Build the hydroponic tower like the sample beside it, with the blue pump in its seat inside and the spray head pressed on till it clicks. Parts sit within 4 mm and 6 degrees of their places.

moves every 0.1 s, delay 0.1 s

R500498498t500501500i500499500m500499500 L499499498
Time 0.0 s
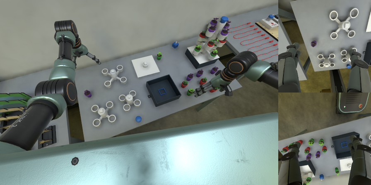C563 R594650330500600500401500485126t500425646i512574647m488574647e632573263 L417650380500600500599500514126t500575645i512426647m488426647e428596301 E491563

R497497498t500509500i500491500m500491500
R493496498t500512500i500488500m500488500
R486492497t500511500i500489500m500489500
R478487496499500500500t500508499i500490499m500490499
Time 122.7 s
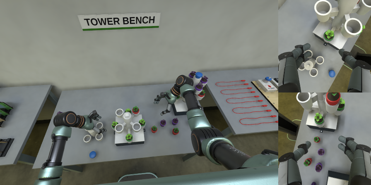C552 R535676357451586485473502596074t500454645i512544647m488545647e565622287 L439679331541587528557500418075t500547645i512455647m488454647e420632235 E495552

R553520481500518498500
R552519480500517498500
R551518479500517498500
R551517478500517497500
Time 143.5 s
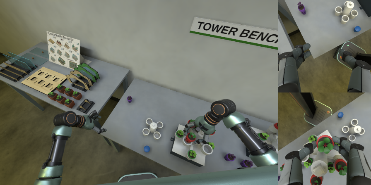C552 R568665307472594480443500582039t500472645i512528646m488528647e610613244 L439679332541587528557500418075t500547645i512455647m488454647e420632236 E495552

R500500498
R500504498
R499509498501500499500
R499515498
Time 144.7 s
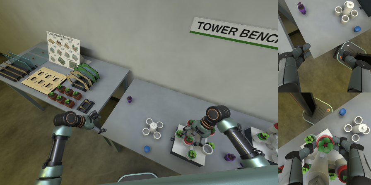C552 R568675307472594481443500582039t500472645i512528646m488528647e603619241 L439679332541587528557500418075t500547645i512455647m488454647e419632236 E495552

hold
R500498499t500504499i500497499m500496499
R500496499t500501500i500499500m500499500
R500492499t500498500i500502500m500502500
R500486498t500497500i500503500m500503500
R501476497499500502500t500496500i500504500m500504500
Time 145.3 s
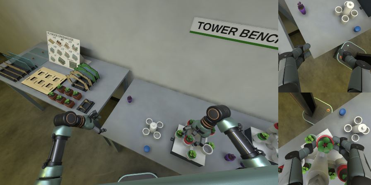C552 R568674307473594481443500582041t500471646i512528647m488529647e604618241 L439679332541587528557500418075t500547645i512455647m488454647e420632236 E495552

R504468496498500503500t500492500i500508500m500508500
R509468492496501507500t500485500i500515500m500515500
R513472487493503511500i500513500m500513500
R518480482490505516500
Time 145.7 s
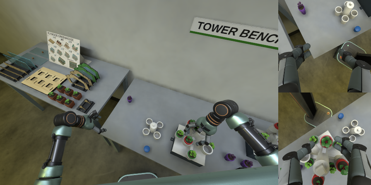C552 R570663305468592478443499582056t500463646i512536647m488536647e616607243 L439679332541587528557500418075t500547645i512455647m488454647e420632236 E495552

R522487478487507520500
R526496477486510523500
R529503477486513525500
R533510475487517526500
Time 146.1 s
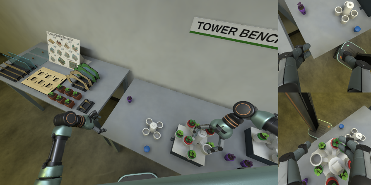C552 R577657297444576468451500587074t500454645i512544647m488545647e632581246 L439679332541587528557500418075t500547645i512455647m488454647e419632236 E495552

R534515474488519525500
R537520474488522522500
R537524476489523518500
R538527478490525512500
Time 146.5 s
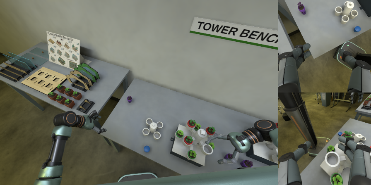C552 R591663288414547477476503597074t500454645i512545647m488545647e629587239 L439678332541587528557500418075t500547645i512455647m488454647e419632236 E495552

R538528480490527508500
R541530480489529503500
R543531482489530497500
R545531483488530492500
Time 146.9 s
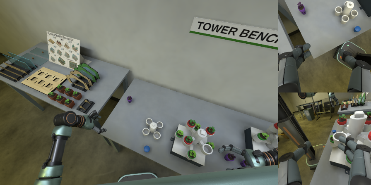C552 R605673281406533503507514599074t500454645i512545647m488545647e621600237 L439679332541587528557500418075t500547645i512455647m488454647e419632236 E495552

R544530484488530488500
R543527486488529485500
R541525486487527484500
R539523488486526482500
